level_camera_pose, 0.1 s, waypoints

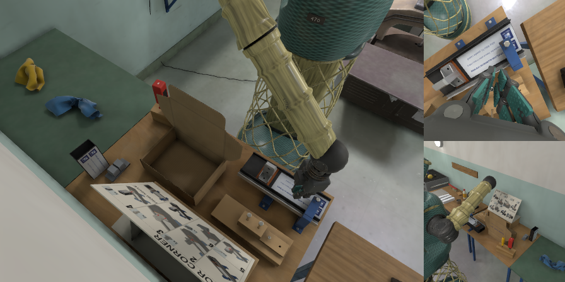R 285 804 320, -1 100 -1, 10 -1 -99, 9. Base. Camera 988, 0 84 54, 100 0 0
R571701330499600499510499401009 B500500500

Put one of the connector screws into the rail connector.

R573701356500600501554500416000 B501500499
